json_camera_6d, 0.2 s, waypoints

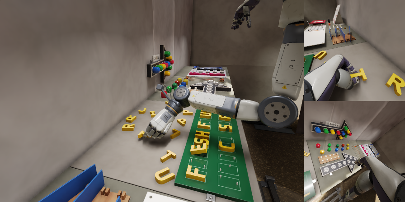R 486 -409 931, 3 94 34, -25 -33 91, 96, tips 15 -12 123, 21 106 124, 4 106 125, -13 107 122, -28 104 102. L -22 142 727, -51 69 51, 41 -32 85, 1, tips 15 -34 124, 16 -55 125, 7 -45 62, -10 -43 56, -22 -42 51. Base. Camera 413, -3 -94 -34
{"right": {"position": [0.486, -0.409, 0.931], "rotation": [-0.968, 0.113, -0.225, -0.250, -0.327, 0.911], "gripper": 0.096, "thumb": [0.015, -0.012, 0.123], "index": [0.021, 0.106, 0.124], "middle": [0.004, 0.106, 0.125], "ring": [-0.013, 0.107, 0.122], "little": [-0.028, 0.104, 0.102]}, "left": {"position": [-0.022, 0.142, 0.727], "rotation": [-0.753, -0.647, 0.118, 0.411, -0.322, 0.853], "gripper": 0.001, "thumb": [0.015, -0.034, 0.124], "index": [0.016, -0.055, 0.125], "middle": [0.007, -0.045, 0.062], "ring": [-0.010, -0.043, 0.056], "little": [-0.022, -0.042, 0.051]}, "base": [0.000, 0.000, 0.000]}

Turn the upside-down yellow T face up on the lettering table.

{"right": {"position": [0.486, -0.408, 0.932], "rotation": [-0.968, 0.113, -0.225, -0.250, -0.326, 0.912], "gripper": 0.096, "thumb": [0.015, -0.012, 0.123], "index": [0.021, 0.106, 0.124], "middle": [0.004, 0.106, 0.125], "ring": [-0.013, 0.107, 0.122], "little": [-0.028, 0.104, 0.102]}, "left": {"position": [-0.022, 0.150, 0.729], "rotation": [-0.721, -0.692, 0.022, 0.346, -0.333, 0.877], "gripper": 0.000, "thumb": [0.016, -0.048, 0.120], "index": [0.018, -0.041, 0.120], "middle": [0.007, -0.044, 0.063], "ring": [-0.010, -0.044, 0.056], "little": [-0.021, -0.042, 0.051]}, "base": [0.000, 0.000, 0.000]}
